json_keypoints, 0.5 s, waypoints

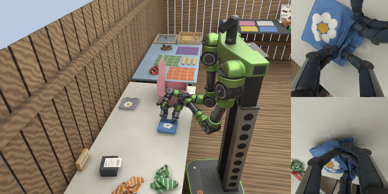R 438 -203 38, 15 39 -91, -53 -74 -41, 0, tips 0 -6 143, 12 9 146, -12 8 145. L 351 -183 38, 34 34 -88, 19 -94 -29, 9, tips 0 14 145, 12 -12 146, -12 -13 146. Base. Camera 502 1297 1299, 4 -82 -56, -100 0 -7
{"right": {"points": [420.4, -250.5, 146.7, 443.6, -195.9, 42.0, 433.0, -210.7, 33.8], "thumb": [0.0, -6.2, 142.8], "index": [11.5, 9.4, 146.0], "middle": [-11.5, 8.0, 144.7]}, "left": {"points": [310.7, -224.0, 142.8, 353.8, -196.4, 33.3, 348.2, -169.2, 41.8], "thumb": [0.0, 13.6, 145.0], "index": [11.5, -12.1, 146.1], "middle": [-11.5, -12.9, 146.0]}, "base": [0.0, 0.0, 0.000]}

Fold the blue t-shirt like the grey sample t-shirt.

{"right": {"points": [420.7, -247.9, 152.7, 448.3, -195.1, 46.0, 423.4, -230.8, 31.7], "thumb": [0.0, -23.2, 145.5], "index": [11.5, 22.7, 146.9], "middle": [-11.5, 21.9, 146.6]}, "left": {"points": [311.4, -221.7, 148.3, 352.3, -216.3, 32.8, 343.5, -167.5, 43.1], "thumb": [0.0, 23.9, 145.6], "index": [11.5, -27.8, 146.7], "middle": [-11.5, -21.9, 146.7]}}
